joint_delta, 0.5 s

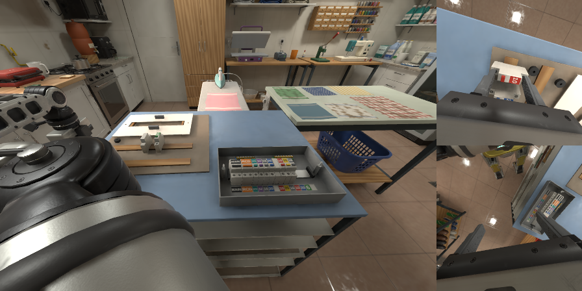R joints 159 17 -106 85 -26 103 -114, 279 -41 443, 0 0 -100, 0 100 0, 110. L joints 93 138 -93 87 88 -89 -89, 9 672 70, 0 0 -100, 62 78 0, 57. Torso joints 455. Base. Head 48 39. Camera 97 64 429, 52 58 -63, 74 -67 0

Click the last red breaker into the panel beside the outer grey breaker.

L502501496501498503500477 B500500500 E500499
